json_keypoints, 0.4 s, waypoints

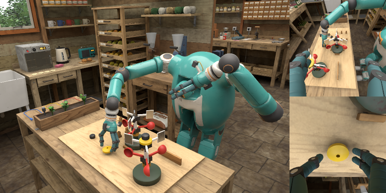R 621 -172 46, 28 4 -96, -11 99 1, 69, tips 0 -44 145, 12 43 147, -12 42 147. L 428 171 383, 7 -78 -62, -99 0 -11, 126, tips 0 75 145, 12 -74 147, -12 -74 147. Base. Camera 1181 685 715, -66 -66 -36, -70 72 -3
{"right": {"points": [586.7, -177.2, 161.0, 625.7, -216.5, 45.6, 615.9, -127.8, 46.6], "thumb": [0.0, -43.9, 145.5], "index": [11.5, 42.6, 147.1], "middle": [-11.5, 42.5, 146.8]}, "left": {"points": [420.0, 264.0, 458.1, 355.7, 170.3, 375.5, 500.9, 170.7, 391.2], "thumb": [0.0, 75.1, 145.4], "index": [11.5, -74.1, 146.5], "middle": [-11.5, -74.1, 146.5]}, "base": [0.0, 0.0, 0.000]}

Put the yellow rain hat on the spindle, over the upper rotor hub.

{"right": {"points": [586.5, -177.2, 151.0, 625.7, -216.6, 35.6, 615.9, -127.7, 36.6], "thumb": [0.0, -44.1, 145.5], "index": [11.5, 43.0, 147.1], "middle": [-11.5, 42.5, 146.7]}, "left": {"points": [419.5, 263.7, 458.7, 355.5, 170.1, 375.8, 500.7, 170.4, 391.9]}, "base": [0.1, 0.0, 0.000]}
